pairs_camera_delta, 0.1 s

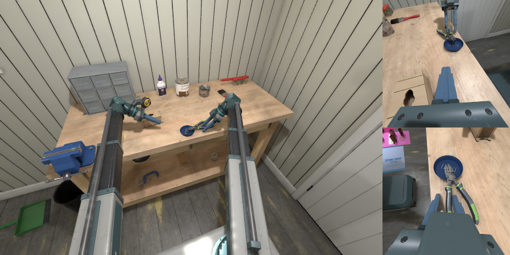R 75 4 953, -62 62 48, -12 -68 72, 30. L -193 -33 923, 80 36 48, 13 68 -72, 0. Camera 1555, 0 -73 -68

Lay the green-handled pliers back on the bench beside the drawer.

R: position x=-1 y=-2 z=+2 rotation rx=-0.1 ry=-1.1 rz=-1.0 grip=-30 | L: position x=+0 y=+0 z=+0
